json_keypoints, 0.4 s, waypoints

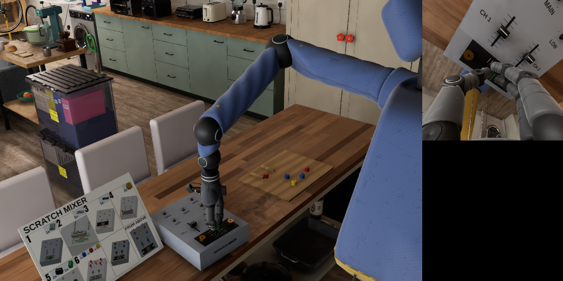R 635 117 121, 0 -3 -100, 51 -86 3, 1, tips 0 -14 176, 15 5 176, -15 14 178. Base. Camera -264 1044 1087, 62 -64 -45, -74 -68 -5
{"arm": {"points": [635.1, 120.9, 240.6, 629.8, 126.6, 120.4, 640.7, 108.1, 121.0], "thumb": [0.0, -14.3, 176.1], "index": [15.2, 5.1, 176.1], "middle": [-15.2, 14.4, 178.0]}, "base": [0.0, 0.0, 0.000]}

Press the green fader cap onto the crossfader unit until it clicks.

{"arm": {"points": [634.9, 124.0, 233.2, 630.8, 126.3, 112.8, 640.7, 108.9, 113.8], "thumb": [0.0, -9.0, 174.0], "index": [15.2, 4.9, 176.1], "middle": [-15.2, 6.6, 175.1]}, "base": [0.0, 0.0, -0.001]}
